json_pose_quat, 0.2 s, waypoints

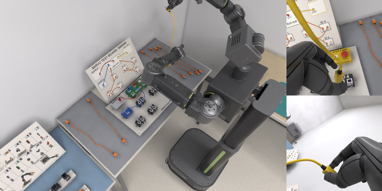R 547 -115 1392, 36 60 -71, 0 77 64, 2, tips 13 27 104, 13 47 106, 6 38 53, -8 36 47, -18 35 43. L 488 -95 1015, -7 -35 -93, -93 -31 19, 19, tips 13 -17 104, 13 -61 106, 6 -36 62, -8 -34 55, -18 -33 50. Base. Camera -21 725 2067, 37 -40 -84, -75 -66 -2
{"right": {"position": [0.547, -0.115, 1.392], "rotation": [0.170, 0.060, 0.924, 0.337], "gripper": 0.002, "thumb": [0.013, 0.027, 0.104], "index": [0.013, 0.047, 0.106], "middle": [0.006, 0.038, 0.053], "ring": [-0.008, 0.036, 0.047], "little": [-0.018, 0.035, 0.043]}, "left": {"position": [0.488, -0.095, 1.015], "rotation": [0.167, 0.807, -0.561, 0.074], "gripper": 0.019, "thumb": [0.013, -0.017, 0.104], "index": [0.013, -0.061, 0.106], "middle": [0.006, -0.036, 0.062], "ring": [-0.008, -0.034, 0.055], "little": [-0.018, -0.033, 0.050]}, "base": [0.000, 0.000, 0.000]}

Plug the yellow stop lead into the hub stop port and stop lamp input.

{"right": {"gripper": 0.000, "thumb": [0.016, 0.048, 0.096], "index": [0.017, 0.028, 0.097], "little": [-0.018, 0.034, 0.043]}, "left": {"position": [0.488, -0.098, 1.015], "rotation": [0.167, 0.807, -0.562, 0.076], "middle": [0.005, -0.036, 0.062]}}
